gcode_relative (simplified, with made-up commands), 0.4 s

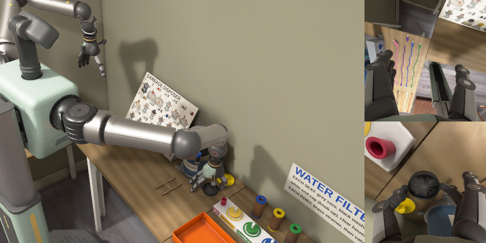R 499 -515 52, 1 1 -100, -64 77 0, 65, tips 0 -45 145, 23 82 144, 0 37 146, -23 87 141. L 477 235 348, -1 0 -100, 0 -100 0, 126, tips 0 76 145, 23 -74 147, 0 -74 147, -23 -74 147. Base. Camera -437 -1033 1201, 64 48 -60, 64 -76 7

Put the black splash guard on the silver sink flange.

T1 G91 G1 X-11.2 Y2.0 Z89.7 A-0.2 B-0.3 C1.8 S49.7
T1 M100 (index) 0.0 -2.6 0.8
T1 M100 (ring) 0.0 -6.0 3.3
